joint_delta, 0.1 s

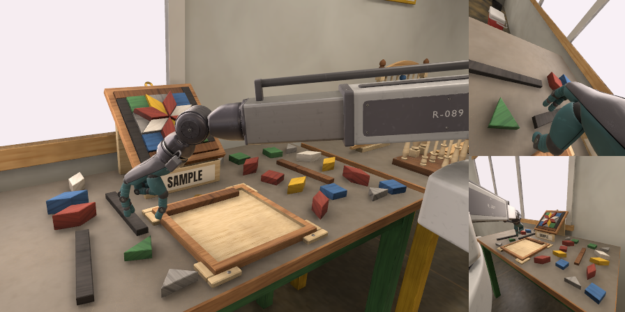R joints -56 81 154 0 -44 0, 452 619 900, 0 0 -100, 57 82 0, 51, tips 15 14 122, 24 81 123, 7 80 123, -9 31 78, -18 32 70. Torso joints 703. Base. Camera -238 728 1281, 85 -39 -34, -40 -91 5

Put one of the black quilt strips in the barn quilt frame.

R486500525574494385501t499500500i500500500m500500500r500500500l500500500 B500500500
